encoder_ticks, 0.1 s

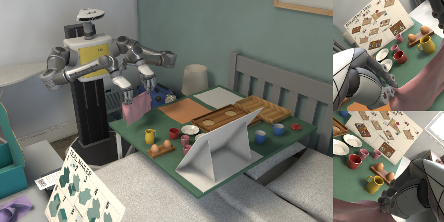R joints 79 42 -48 83 -126 80 -136, 738 -67 190, 9 2 -100, 99 14 9, 0, tips 18 45 135, 26 54 136, 4 52 135, -11 51 132. L joints 72 42 -54 117 45 -105 83, 664 98 190, 8 2 -100, -99 -14 -8, 0, tips 19 -54 130, 28 -62 136, 5 -59 135, -11 -54 132. Torso joints 602. Base. Camera 2192 -778 978, -74 49 -47, 55 83 -1
2944,2523,1499,2998,620,2963,502,0,18,45,135,26,54,136,4,52,135,-11,51,132,2867,2530,1439,3383,2560,854,2988,0,19,-54,130,28,-62,136,5,-59,135,-11,-54,132,602,0,0,2048

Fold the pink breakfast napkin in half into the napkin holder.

2930,2541,1510,3011,627,2929,475,0,23,87,112,18,30,123,6,41,128,-11,51,132,2903,2529,1393,3409,2566,834,3067,0,22,-80,114,21,-38,125,5,-48,129,-11,-54,132,603,0,0,2048
